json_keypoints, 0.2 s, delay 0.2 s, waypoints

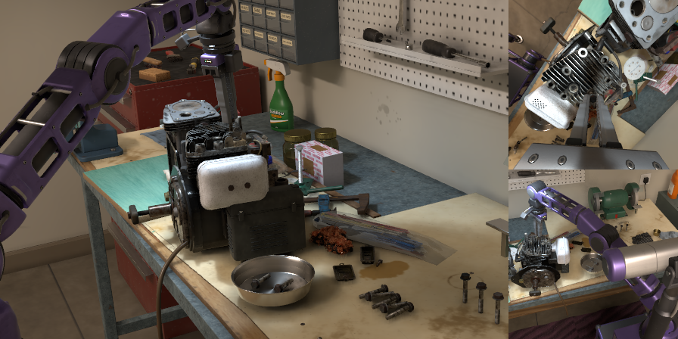R 584 392 267, 11 8 -99, 83 54 14, 12. Camera 34 -1009 663, 37 87 -32, 91 -41 -7
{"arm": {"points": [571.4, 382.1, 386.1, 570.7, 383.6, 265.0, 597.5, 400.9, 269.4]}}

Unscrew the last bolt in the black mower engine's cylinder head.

{"arm": {"points": [571.3, 383.3, 385.0, 579.7, 383.7, 264.8, 588.7, 401.4, 267.2]}}
